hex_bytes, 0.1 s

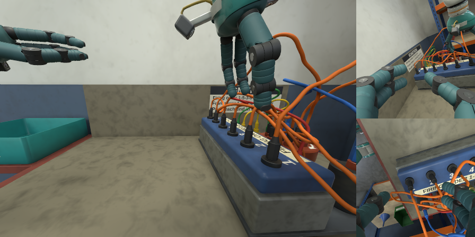R 109 2 192, 29 96 7, 18 -12 98, 80, tips 0 -49 145, 12 48 147, -12 48 147. L -200 -72 254, 89 0 46, 42 45 -79, 26, tips 0 22 146, 12 -21 146, -12 -21 146. Base. Head -4 13. Camera 1070, 0 23 97, 100 0 0

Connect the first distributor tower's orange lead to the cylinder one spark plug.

87C86E70F7E785B7AF5DD800800800800800800800800800800800800800800800CA0800800800800800800800800800800800800800800
